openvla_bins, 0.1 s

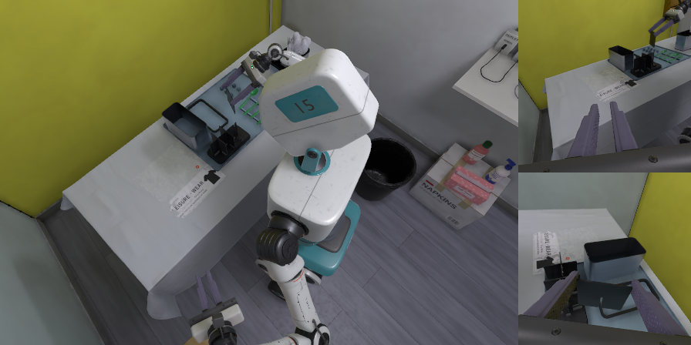R -128 -340 1335, -74 56 36, -40 -81 43, 91. L -162 309 905, -38 -51 77, 91 -38 19, 20. Base. Camera 1990, -1 -47 -88

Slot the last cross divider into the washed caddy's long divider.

130 138 121 128 122 115 168 128 128 128 128 128 128 40 128 128 128
